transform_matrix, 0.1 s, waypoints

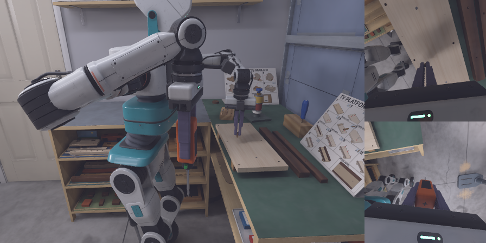R 298 -421 283, -1 0 -100, -1 -100 0, 42. L 412 99 110, -1 0 -100, 100 3 -1, 6. Base. Camera 412 -894 542, -24 90 -36, 97 25 -2
right matrix: 1.000 -0.014 -0.008 0.298 -0.014 -1.000 -0.003 -0.421 -0.008 0.003 -1.000 0.283; gripper: 0.042
left matrix: -0.029 1.000 -0.011 0.412 1.000 0.029 0.004 0.099 0.004 -0.011 -1.000 0.110; gripper: 0.006
base: 0.000 0.000 0.000

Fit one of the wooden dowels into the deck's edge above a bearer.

right matrix: 1.000 -0.013 -0.016 0.298 -0.013 -1.000 -0.002 -0.420 -0.016 0.003 -1.000 0.283; gripper: 0.032
left matrix: -0.025 1.000 -0.008 0.417 1.000 0.026 0.002 0.045 0.002 -0.008 -1.000 0.108; gripper: 0.000
